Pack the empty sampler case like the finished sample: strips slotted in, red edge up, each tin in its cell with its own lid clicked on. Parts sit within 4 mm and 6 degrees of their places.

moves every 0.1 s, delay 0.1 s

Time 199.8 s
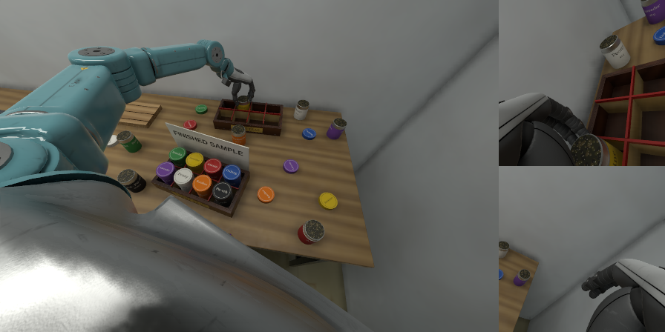C557 R581514298500600500552500585096t515488623i521606624m504606625e613507237 L495608404501600500420501440047t515486625i522424626m504424626e429547337 E531557

L500504500t500502500i500499500m500499500
Lt500502500i500498500m500498500
Lt500503500i500498500m500497500
Lt500505500i500494500m500493500
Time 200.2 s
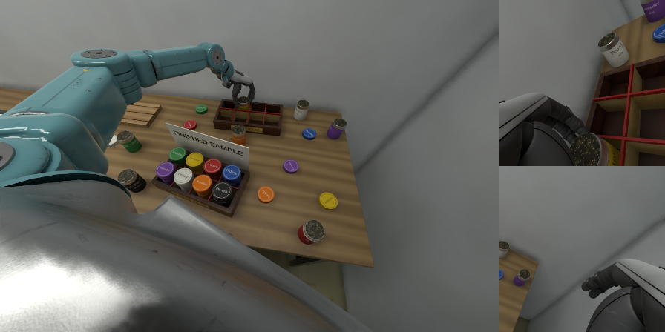C557 R581514298500600500552500586096t515488623i521606624m504606625e613507237 L495610404501600500420501440051t515489625i522422625m504422625e430548337 E531557

Lt500504500i499493500m500493500
Lt500502500
hold
L500493500
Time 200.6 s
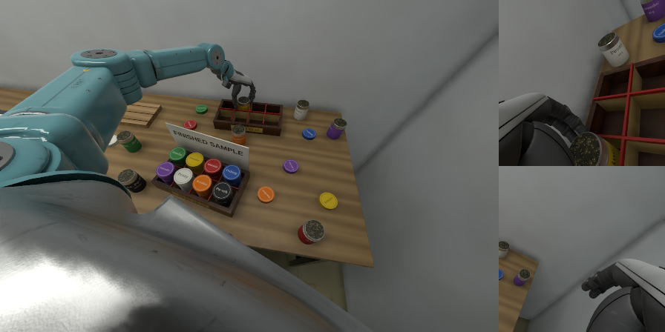C557 R581514298500600500552500585096t515488623i521606624m504606625e613507237 L495610404501600500420501440061t515492625i521415625m504416625e430548337 E531557

L500482500t500499500
L502474494t500503500i500496500m500496500e492485499
L506472483e486482497
L510480469
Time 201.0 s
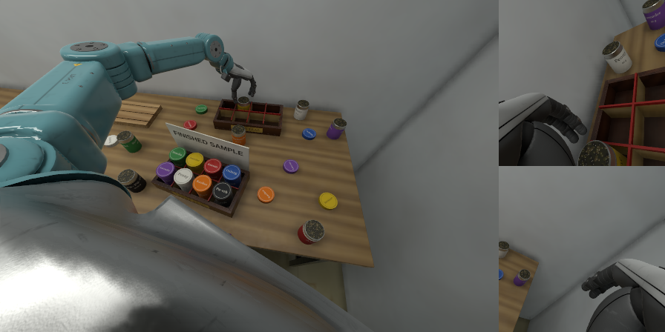C557 R581514298500600500552500586096t515488623i521606624m504606625e613507237 L495602402501600500420501440065t515493625i521413625m504414625e428545337 E531557

L514494456499500500500
L516504449m500499500
L517507447
L518507447
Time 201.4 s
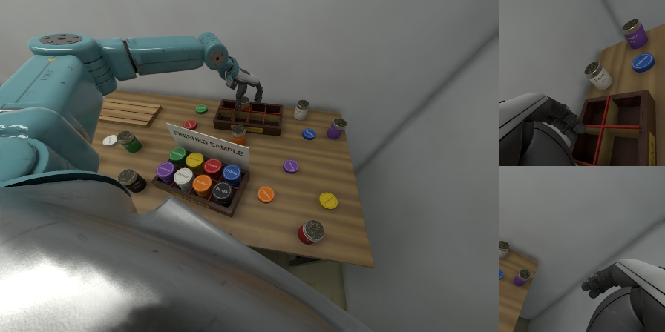C557 R581514298500600500552500586096t515488623i521606624m504606625e613507237 L501600384501600500420501440068t515495625i521411625m504411625e420541334 E531557

L518507447
L521507448
L524508449e511503504
L527508451
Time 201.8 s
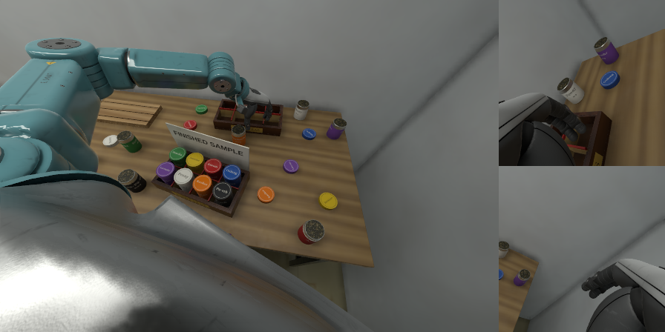C557 R581514298500600500552500585096t515488623i521606624m504606625e613507237 L510603363501600500420501440069t515495625i521411625m504411625e418543333 E531557

L529507453500500501500
L531507454
L533507456
L535507457e542511508
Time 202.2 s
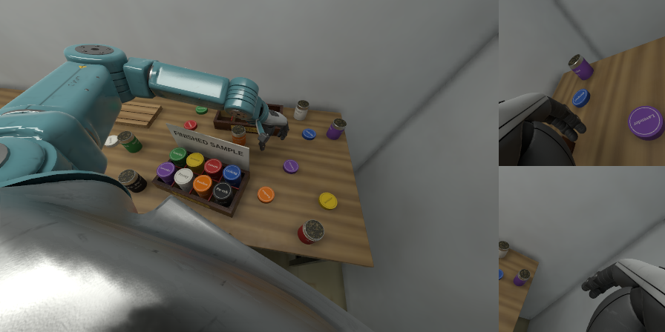C557 R581514298500600500552500585096t515488623i521606624m504606625e613507237 L522606343500600500420500440069t515495625i521411625m504411625e428546337 E531557

L536507457e547510506
L537507458e549511503
L538508459e552513498
L539508461e553514494
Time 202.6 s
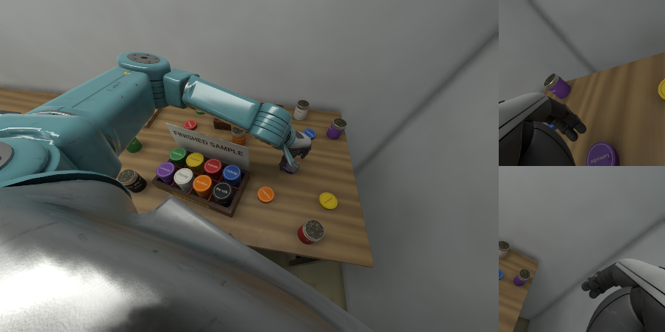C557 R581514298500600500552500585096t515488623i521606624m504606625e613507237 L539610323500600500420500440069t515495625i521411625m504411625e452552339 E531557

L540507461e554513490
L539507462e553512486
L539506464500500500500e550510482
L534505469e542508481
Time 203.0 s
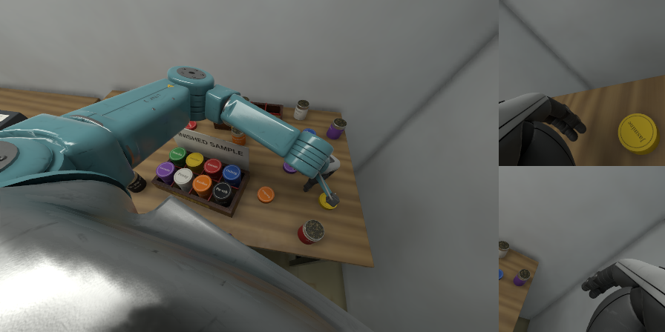C557 R581514298500600500552500585096t515488623i521606624m504606625e613507237 L554612309500600500420500440069t515495625i521411625m504411625e469556335 E531557

L526504477e531506484
L516503486
L507501494
hold
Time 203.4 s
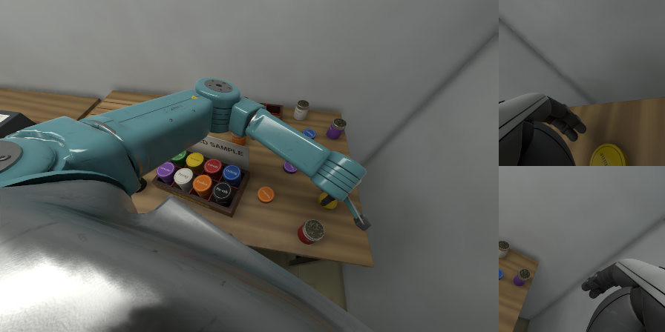C557 R581514298500600500552500585096t515488623i521606624m504606625e613507237 L564614301500600500420500440069t515495625i521411625m504411625e483559329 E531557

hold
L500504501
L500508501
L499510500
L499510499
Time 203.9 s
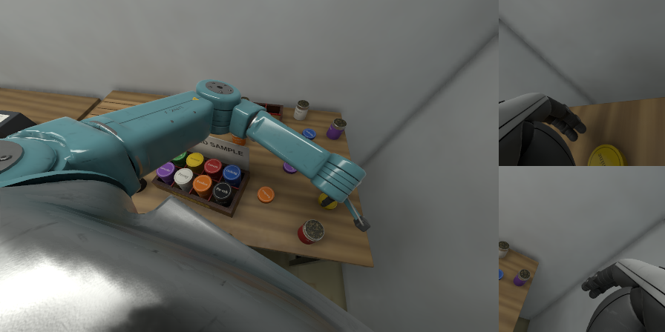C557 R581514298500600500552500586096t515488623i521606624m504606625e613507237 L564615301500600500420500440069t515495625i521411625m504411625e483560328 E531557

L500510500
L500510500
L500509500
L500509500i500502500m500503500
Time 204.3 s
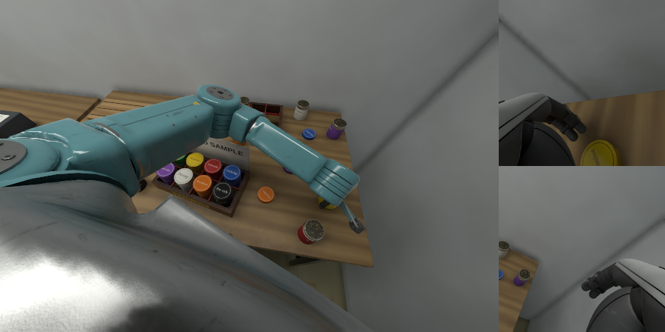C557 R581514298500600500552500586096t515488623i521606624m504606625e613507237 L564619301500600500420500440069t515495625i521411625m504411625e483562328 E531557

L500509500t500494500i500508500m500508500
L500509500t500490500i500512500m500511500
L500506500i500505500m500505500
Lt500498500i500505500m500505500
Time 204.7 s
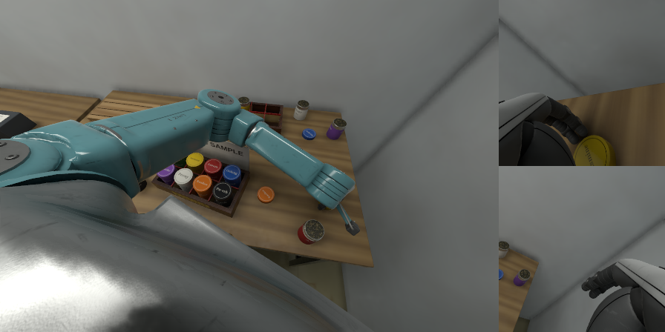C557 R581514298500600500552500586096t515488623i521606624m504606625e613507237 L564623301500600500420500440057t515490625i521419626m504418625e483564327 E531557

Li500502500m500501500
Lt500494499i500507499m500503499
Lt501486498i500510499m500505499
L500499500t501484498i500510499
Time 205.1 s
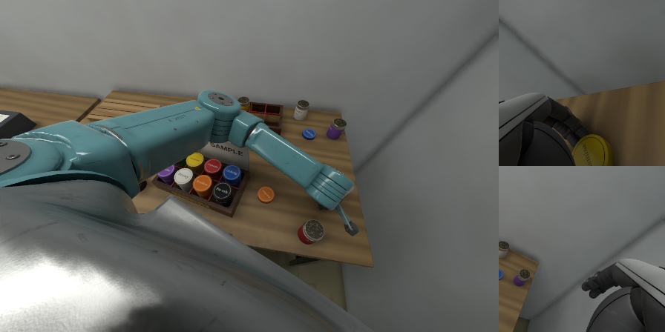C557 R581514298500600500552500585096t515488623i521606624m504606625e613507237 L564624301500600500420500440051t515488625i521422625m504422625e483565327 E531557

L500494500t501483497i500512498m500507499
L500489500t501485498e502491503
L500486500t501487498i499511498
L500485500t501489499i499508499m501505499
